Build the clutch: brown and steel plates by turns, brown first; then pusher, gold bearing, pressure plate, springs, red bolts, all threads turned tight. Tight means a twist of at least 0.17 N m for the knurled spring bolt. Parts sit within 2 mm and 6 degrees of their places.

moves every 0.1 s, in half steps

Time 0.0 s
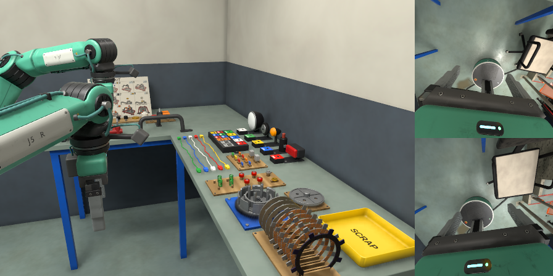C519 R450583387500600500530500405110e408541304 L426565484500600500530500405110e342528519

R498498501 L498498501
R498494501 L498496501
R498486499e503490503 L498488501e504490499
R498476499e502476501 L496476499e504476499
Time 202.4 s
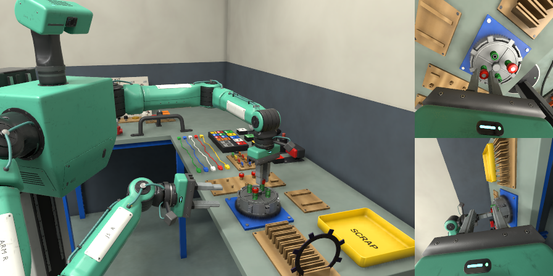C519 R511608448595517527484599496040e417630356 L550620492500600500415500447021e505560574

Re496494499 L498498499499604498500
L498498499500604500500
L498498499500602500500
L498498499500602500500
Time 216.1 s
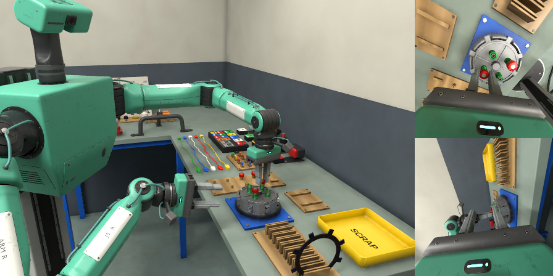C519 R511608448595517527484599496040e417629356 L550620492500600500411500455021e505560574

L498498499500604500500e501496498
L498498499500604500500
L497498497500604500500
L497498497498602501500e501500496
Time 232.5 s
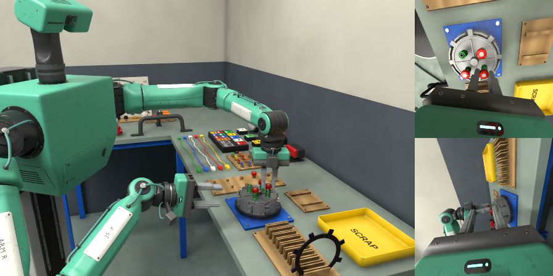C519 R511608448595517527484599496040e417629356 L553619481500600500600500499021e509558563

L498508501
hold
L498498501
hold
hold
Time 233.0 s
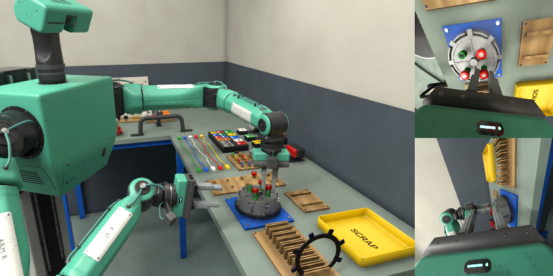C519 R511608448595517527484599496040e417629356 L553619481500600500600500499021e509559563

hold
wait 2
L498498499500522500500
L498498499500548500500
L498498499498576499500
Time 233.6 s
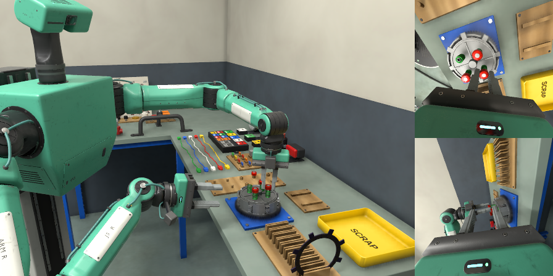C519 R511608448595517527484599496040e417629356 L553619481500600500596500473021e509559563

L498498499498598499500e500500500
L498498501500606500500
L498498499500608500500
L498498499498608499500e501498498
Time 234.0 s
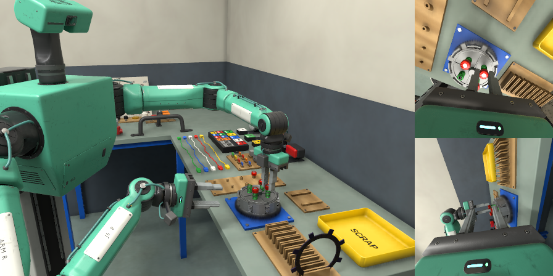C519 R511608448595517527484599496040e417629356 L553619481500600500548500412021e509559563

L498498499498610499500
L498498499498610501500
L498498499498610501500e501502496
L498498499498608499500
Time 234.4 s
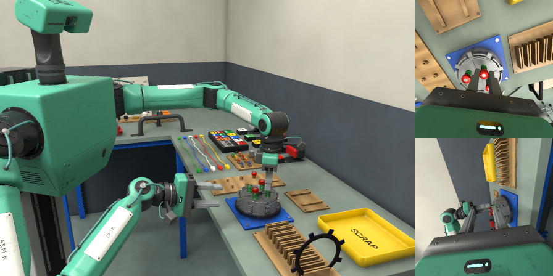C519 R511608448595517527484599496040e417629356 L553619481499600500466499406021e509559563

L498498499498608499500
L498498499498608501500e502502493
L498498499500610500500
L498498499498610499500
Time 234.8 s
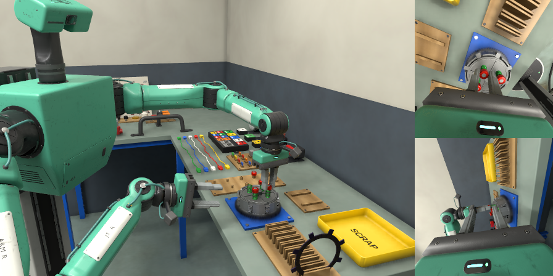C519 R511608448595517527484599496040e417629356 L553619481499600500408499461021e509559563

L498498499498610501500e502500493
L498498499500608500500
L498498499498608501500
L498498499498608501500e501498498
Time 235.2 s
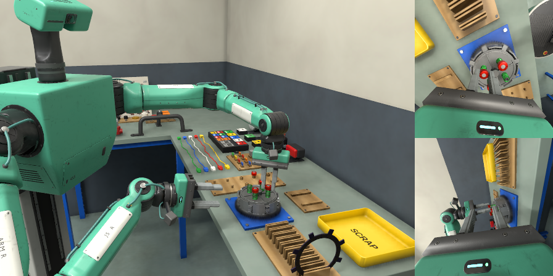C519 R511608448595517527484599496040e416629356 L553619481499600500409499542021e509559563

Re506504498 L498498499498608499500
L498498499499608498500
L498498499498610499500
L496498499498610501500
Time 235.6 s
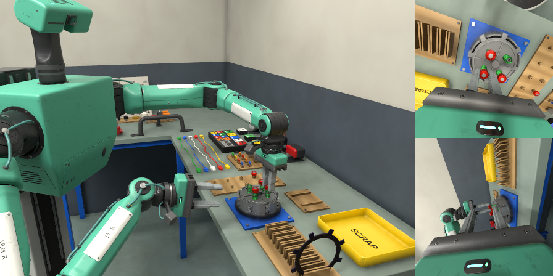C519 R511608448595517527484599496040e417629356 L553619481500600501470499595021e509558563

L496500499498608501500
L496500499498608501500e501498498
Re500498500 L496500499498606501500
L496500499500586500500
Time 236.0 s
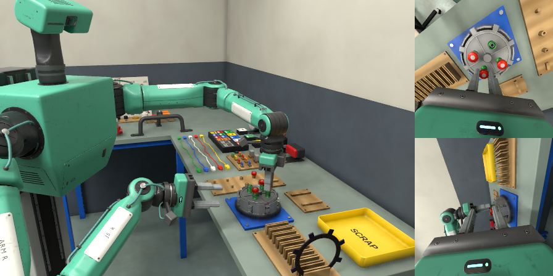C519 R511608448595517527484599496040e417629356 L553619481500600501547499588021e509558563

L496500499498562501500
L496500499498534501500
hold
hold
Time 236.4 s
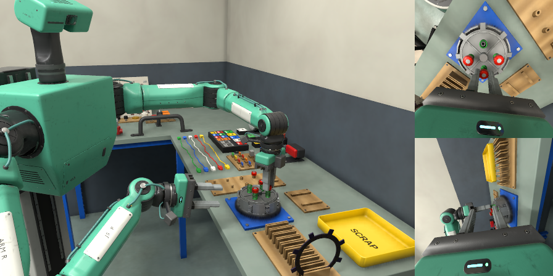C519 R511608448595517527484599496040e417629356 L553619481500600500565500576021e509558563

L498498501500500500500
hold
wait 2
L498498499500476500510
L496498499500450500500
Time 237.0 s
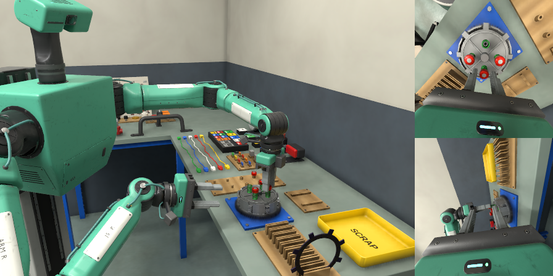C519 R511608448595517527484599496040e417629356 L553619481500600500559500580031e509558563

L496498501500424500500
L498498501500404500500e501498498
L498500501502396499500
L498498499502394499500
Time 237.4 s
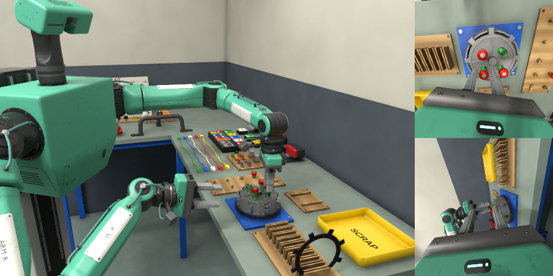C519 R511608448595517527484599496040e417630356 L553619481500600501486499599031e509558563

L498496499500396500500e501502496
L498498501500394500500
L499498502500394500500e501498498
L498500501502394499500
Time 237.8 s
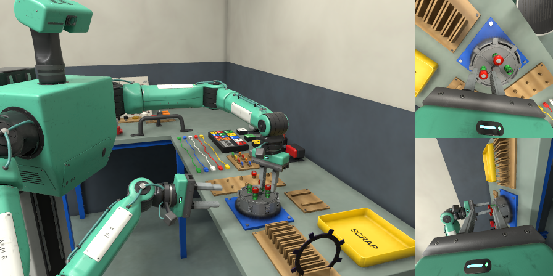C519 R511608448595517527484599496040e417629356 L553620481500600500419500558031e509558563

L498496499502394499500
L498498499500394500500
L498498501500394500500e501498496
L498498501500396500500
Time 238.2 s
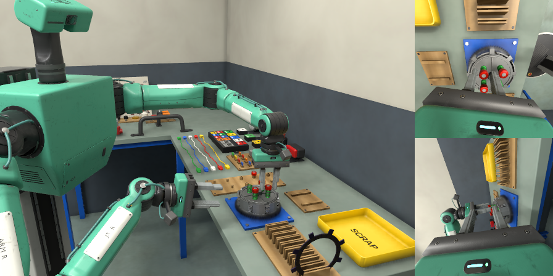C519 R511608448595517527484599496040e417629356 L553619481500600500402500481031e509558563

L498498501500394500500
L498500501500394500500e501502498
L498498501500394500500
L498498501500396500500
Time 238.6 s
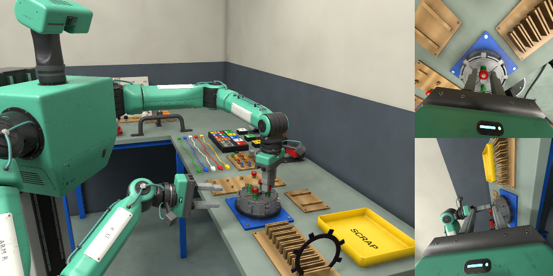C519 R511608448595517527484599496040e417630356 L553620481500600500446500416031e509559563

L498496501500394500500e504498491
L496498499501394502500
L496498499500396500500
Re504500499 L498500501502396499500e501502496
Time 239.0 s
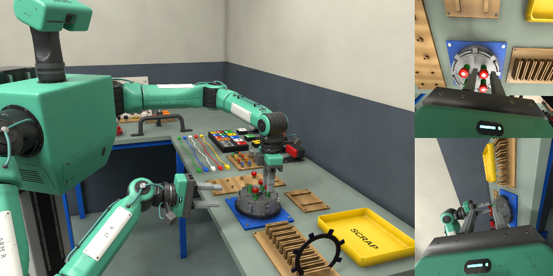C519 R511608448595517527484599496040e416629356 L552619481500600500523500403031e509559563

L500498500502394499500
L498498499500394500500
L498498501500396500500e500500500
L499498502500398500500
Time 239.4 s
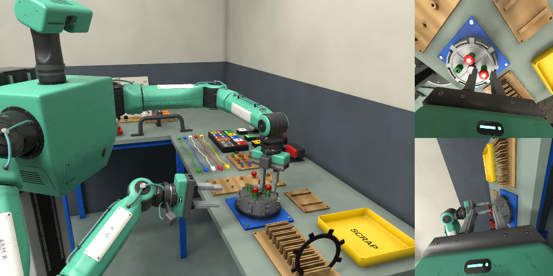C519 R511608448595517527484599496040e417629356 L553620481500600500586500449031e509559563

L498496501500416500500
L498496499500440500500
L498498499500468500500
hold
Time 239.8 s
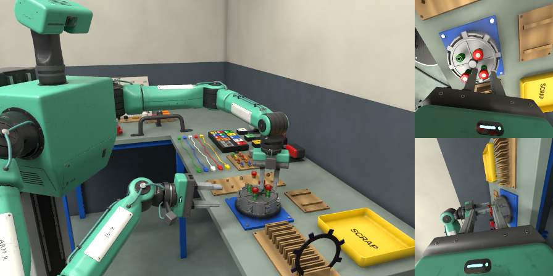C519 R511608448595517527484599496040e417629356 L553619481500600500599500485031e509559563

hold
L498498501500500500484
hold
hold
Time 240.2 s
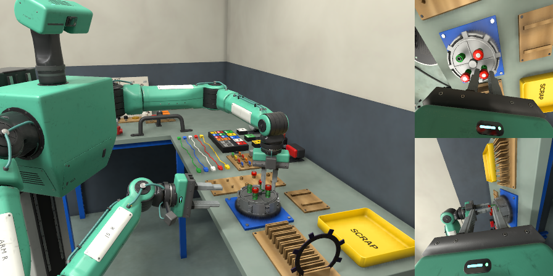C519 R511608448595517527484599496040e417629356 L553619481500600500599500485021e509559563

hold
L498498501500504500500
L498498501499524498493e501492498
L498498501499546498504
L498498501500574500500
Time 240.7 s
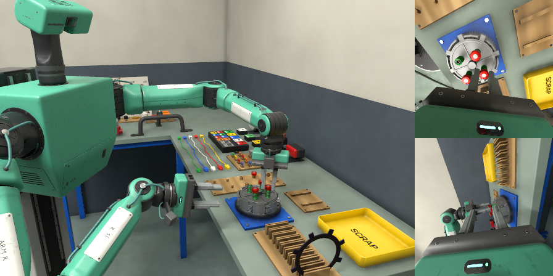C519 R511608448595517527484599496040e417630356 L553619481500600500595500467021e509558563

L498498501500596500500
L498498501500604500500e501498496
L498498501500604500500
L498498501500606500500
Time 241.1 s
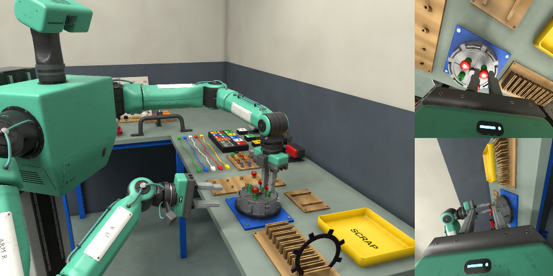C519 R511608448595517527484599496040e417629356 L553619481500600500546500411021e509558563

L498498499498606501500e502502493
L498498499498606501500
L498498499498606499500
L498498499498606499500e500502500
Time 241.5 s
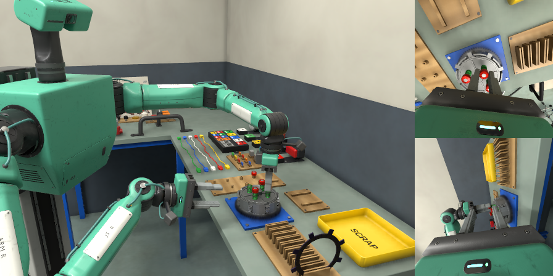C519 R511608448595517527484599496040e416628356 L553619481500600500467500406021e509559563

L498498499498606501500
L498498499500606500500
L498498499498606501500e502500493
L498498499498606501500
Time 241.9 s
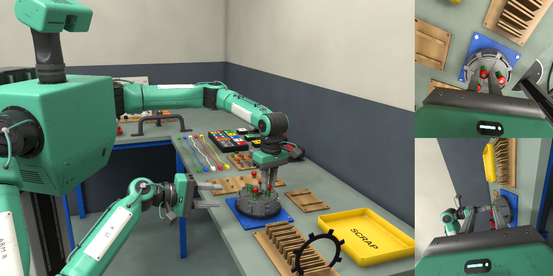C519 R511608448595517527484599496040e417629356 L553620481499600500409500458021e509559563

L498498499498606501500
Re504500499 L498498499498606501500e501500496
L497498497498606501500
L497498497500606500500
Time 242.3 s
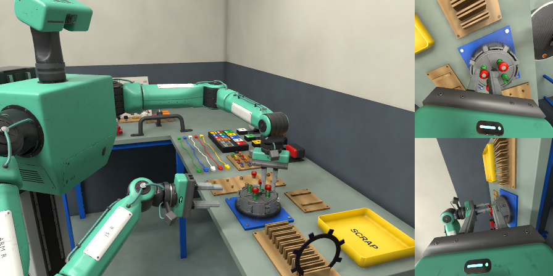C519 R511608448595517527484599496040e416628356 L553620481500600501407499537021e509558563

L497498497498606501500e502500493
L497498497498604501500
L496498499498604501500
L496498499498608501500
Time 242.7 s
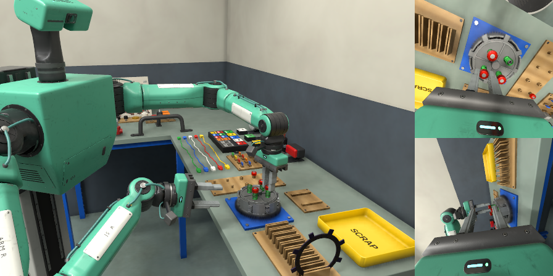C519 R511608448595517527484599496040e416628356 L553620481500600501463499593021e509559563

L496498499498606501500e501498498
L496498499498606501500
L496498499498602501500
L496498499498582501500
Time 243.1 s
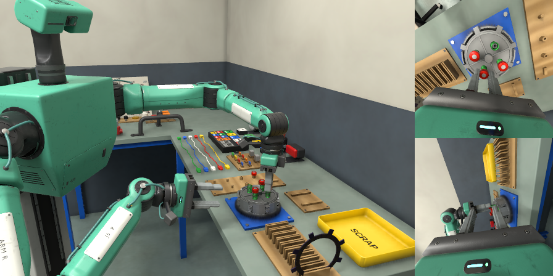C519 R511608448595517527484599496040e417629356 L553620481500600501540499591021e509559563

L496498499498560501500e501496498
Re497500503 L496498499500532500500
L496498499500510500500
hold
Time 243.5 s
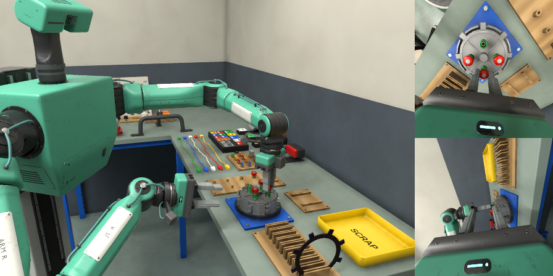C519 R511608448595517527484599496040e417629356 L553620481500600500565500576021e509557563

hold
L496498499500476500510
L496498499500450500500
L496498499500424500500
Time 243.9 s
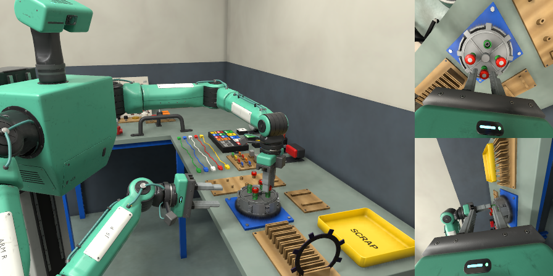C519 R511608448595517527484599496040e416629356 L553620481500600500555500583031e509558563

L498498501500404500500
L499498502500396500500
L499498502500394500500e501498498
L498498501502394499500
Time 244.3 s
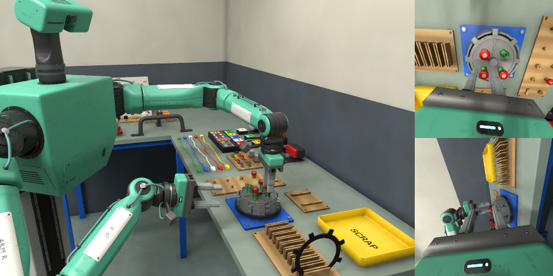C519 R511608448595517527484599496040e417629356 L553620481500600500476500597031e509558563

L498496499502396499500
L498498499500394500500
L498498501500394500500e502500493
L498498501500394500500
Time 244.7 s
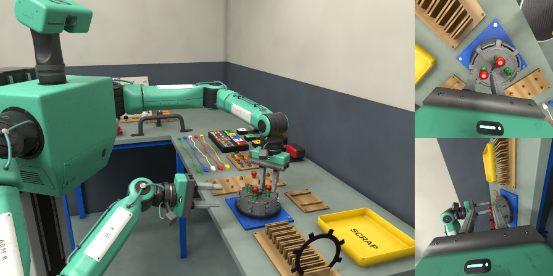C519 R511608448595517527484599496040e417629356 L553620481500600500413500549031e509558563

L498498501500396500500
L498500501502396499500e502504493
L498498501502394499500
L498498499500394500500e501496498
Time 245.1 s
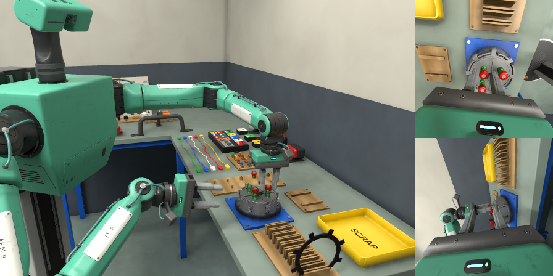C519 R511608448595517527484599496040e416629356 L553620481500600501404500472031e509559563

L498498501500394500500
L498496501500394500500
L498496501500394500500
L496498501500394500500e502500493
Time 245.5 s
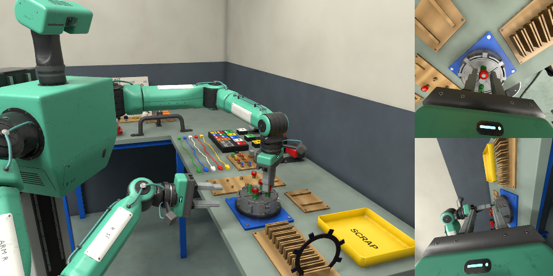C519 R511608448595517527484599496040e417630356 L553620481500600500454500411031e509559563

L498498499500394500500
L498500499500396500500
L498502501502396499500e502504493
L500496500502394499500
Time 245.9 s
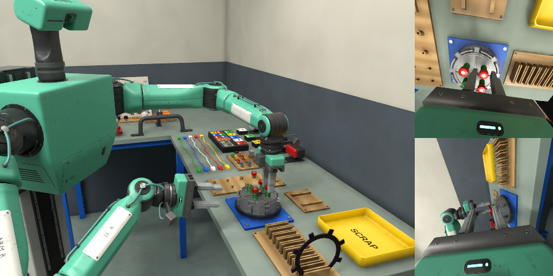C519 R511608448595517527484599496040e416628356 L553620481500600500533500405031e509559563

L498496501500394500500e501496498
L496498501500394500500
L498496501500398500500
L498496499499418498500
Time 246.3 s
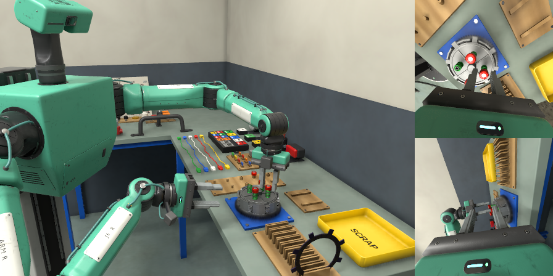C519 R511608448595517527484599496040e417629356 L553620481500600500586501449031e509559563

L498500501499440498500
L498500501500468500500e502496493
hold
hold
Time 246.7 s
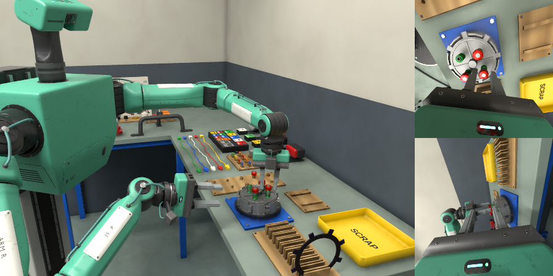C519 R511608448595517527484599496040e416628356 L553619481500600500599500485031e509558563

hold
L498496501500500500484
hold
hold
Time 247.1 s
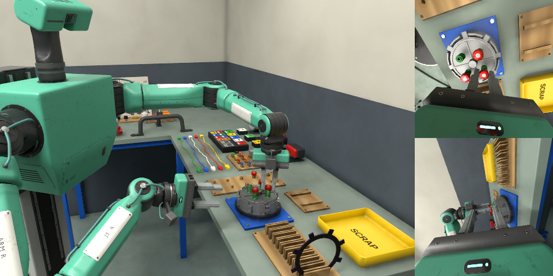C519 R511608448595517527484599496040e416629356 L553620481500600500599500485021e509558563

hold
L498498501500504500500
L498498501500522500493
L498498501500546500504
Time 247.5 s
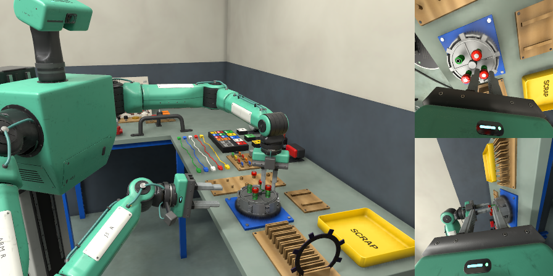C519 R511608448595517527484599496040e416629356 L553620481500600500596500473021e509558563

L498498501500574500500
L498498501500596500500
Re504500499 L498498501500604500500e501498496
L498498501498604501500
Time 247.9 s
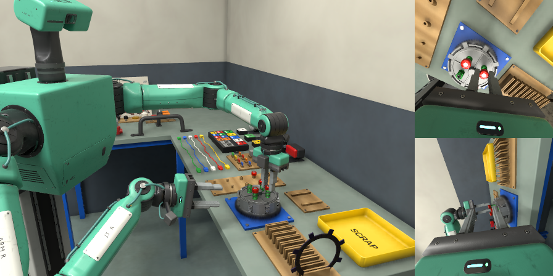C519 R511608448595517527484599496040e416629356 L553620481500600501555501416021e509559563

L498498501498606501500
L498498501500606500500e502498493
L498498499499606498500
L498498499498606499500
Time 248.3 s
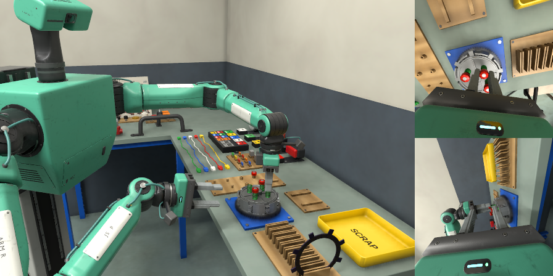C519 R511608448595517527484599496040e416628356 L553620481500600500477500403021e509559563

Re504500499 L498498499498606501500e501500496
L498498499500606500500
L498498499500606500500
L498498499500606500500e502504493
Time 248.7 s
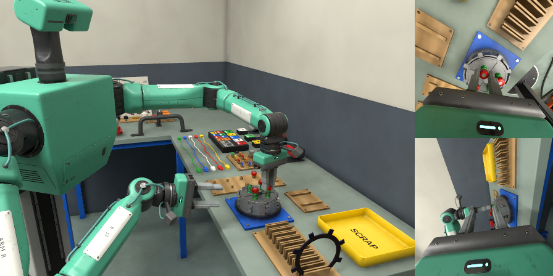C519 R511608448595517527484599496040e416628356 L553620481500600501419500441021e509559563

L498498499500606500500
L498498499498606501500e503496495
L498498499498606501500
L498498499500606500500
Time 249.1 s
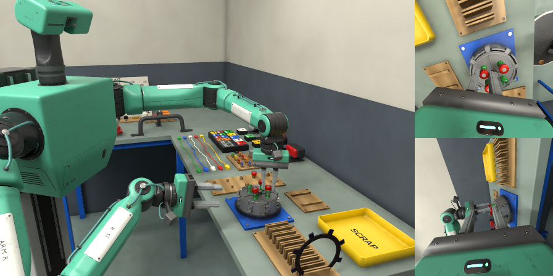C519 R511608448595517527484599496040e417630356 L553620481500600500404500528021e509558563

L498498499500606500500
L497498497500604500500e501500496
L497498497500606500500
L495498497500606500500e501500496
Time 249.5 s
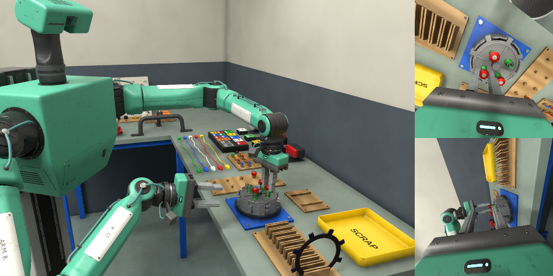C519 R511608448595517527484599496040e417629356 L553620481500600501453500588021e509559563

L496498499500606500500
L496498499501606502500
L496498499501606502500e502502493
L496498499498602501500
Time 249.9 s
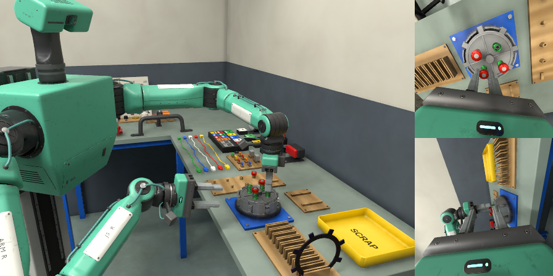C519 R511608448595517527484599496040e417629356 L553620481500600501532499595021e509559563

L496498499498582501500
L496498499500560500500e502498493
L496498499500532500500
L496498499500510500500
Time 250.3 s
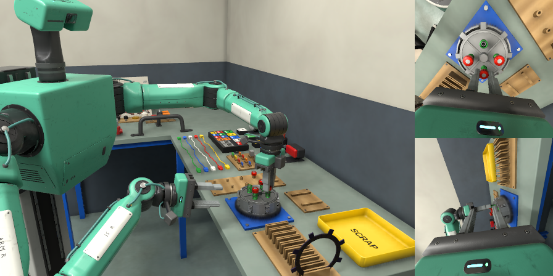C519 R511608448595517527484599496040e416628356 L553620481501600500564499577021e509558563

hold
hold
L496498499500478500510
L496498499500450500500
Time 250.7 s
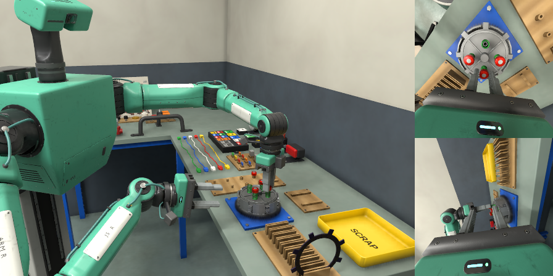C519 R511608448595517527484599496040e416628356 L553620481500600500555499583031e509558563

L496498501500424500500
Re504498499 L498498501500404500500e501500496
L498498501500394500500
L500498500500394500500
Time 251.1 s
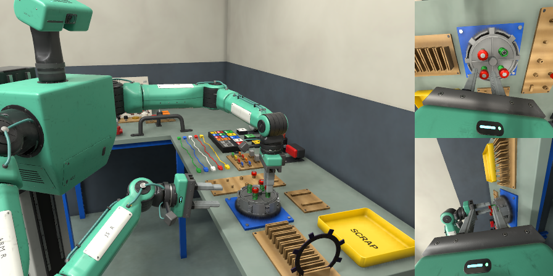C519 R511608448595517527484599496040e416628356 L553620481500600500486500599031e509559563

Re504498499 L498498501500396500500e501500496
Re502506501 L498498501500394500500
L498498501500394500500
L498498501500394500500e501498498
